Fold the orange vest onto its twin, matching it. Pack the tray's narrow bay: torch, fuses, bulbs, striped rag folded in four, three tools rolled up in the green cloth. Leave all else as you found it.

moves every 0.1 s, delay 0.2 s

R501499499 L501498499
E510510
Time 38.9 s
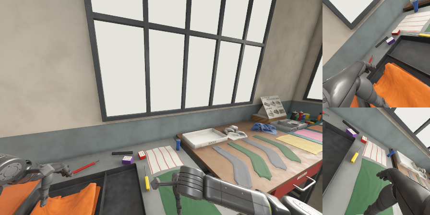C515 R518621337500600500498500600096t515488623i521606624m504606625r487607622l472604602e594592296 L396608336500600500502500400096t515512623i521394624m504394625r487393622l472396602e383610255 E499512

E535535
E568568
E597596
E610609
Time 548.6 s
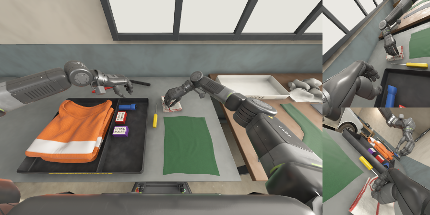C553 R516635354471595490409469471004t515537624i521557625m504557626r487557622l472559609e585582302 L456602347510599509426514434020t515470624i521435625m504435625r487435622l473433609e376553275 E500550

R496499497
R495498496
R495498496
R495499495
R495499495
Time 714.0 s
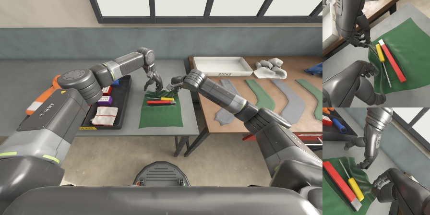C555 R521622366496599510466489593000t519546622i522557627m508553626r487547622l473549610e595590294 L484626371457590493411457484066t515494625i521413626m504413625r487412622l473413610e435563314 E500552

L493497498
L495498499
L496499499
hold
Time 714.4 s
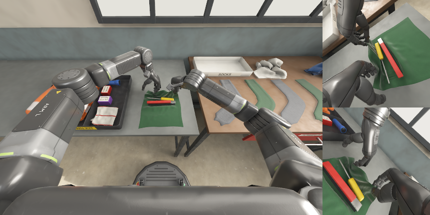C555 R521622366496599510466489593000t519546622i522557627m508553626r487547622l473549610e596590294 L482625371457590493411457484066t515494625i521413626m504413625r487412622l473413610e433562313 E500552

hold
hold
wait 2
L500500499500498501500
L500501499499496501500
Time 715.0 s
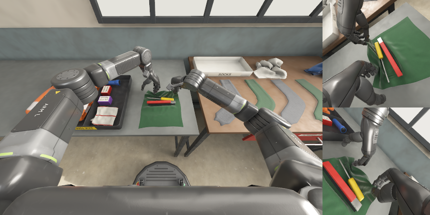C555 R521622366496599510466489593000t519546622i522557627m508553626r487547622l473549610e595590294 L481625371457590493411457484066t515494625i521413626m504413625r487412622l473413610e432562313 E500552

L500502499499494500500
L501503499500492500500
L501505498500490500500
L501506497500488500500
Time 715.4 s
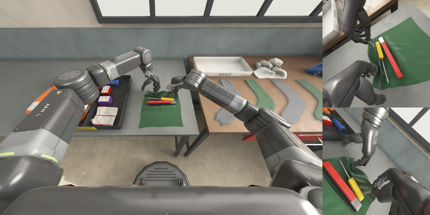C555 R521622366496599510466489593000t519546622i522557627m508553626r487547622l473549610e595589294 L481626371457590489413456479066t515494625i521413626m504413625r487412622l473413610e433563313 E500552

L500506497500487500500
L499506497500487500500
L499506497501487499500
L499506496501487499500e493500499
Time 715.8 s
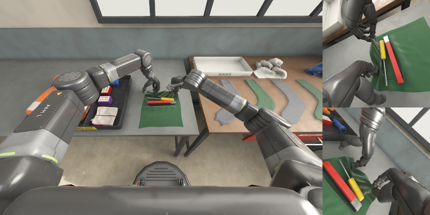C555 R521622366496599510466489593000t519546622i522557627m508553626r487547622l473549610e595590294 L482628370459590482418456465066t515494625i521413626m504413625r487412622l473413610e432564313 E500552

L498505495501487499500
L498503495500488499500
L497502494500492499500
L495501495500496500500
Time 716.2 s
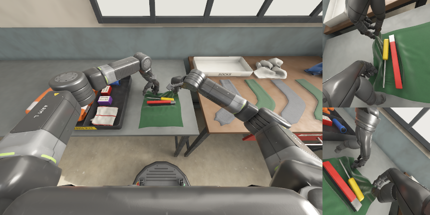C555 R521622366496599510466489593000t519546622i522557627m508553626r487547622l473549610e595589294 L481631368464590476425457450066t515494625i521413626m504413625r487412622l473413610e429564312 E500552

L495500496500498500500
L497500497
L498499498
hold
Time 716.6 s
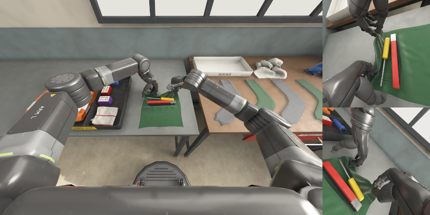C555 R521622366496599510466489593000t519546622i522557627m508553626r487547622l473549610e596589294 L480632367466590474428457446066t515494625i521413626m504413625r487412622l473413610e426565312 E500552

hold
hold
R500499500 L500496499502501499500t500496500i500505500m500506500r500505500l499502499
R499500501 L499493500503503497500t500490500i500510500m500511500r500511500l499507499
R499500502499501500500 L498489501504506496500t500499500i500501500m500500499r500506500l500504499
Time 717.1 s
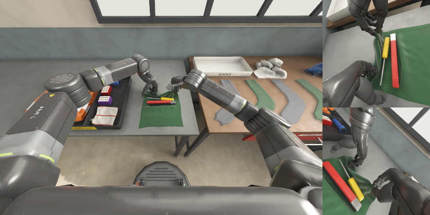C555 R521622366496599510466489593000t519546622i522557627m508553626r487547622l473549610e595589294 L480632367466591475427458446064t515493625i521414626m504414626r487414622l473413610e425565311 E500552

R499500503 L497488502504509494500t500488498i500505499m500503499r500505500l500504500
R499501504499501499500 L497489503505511493500t500500499i500503500m500503500
R499501504499501499500 L497492504505514492500t500496500i500505500
R498501503499501500500 L497496504504515492500t500494500i500503500m500501500r500503500l500503500
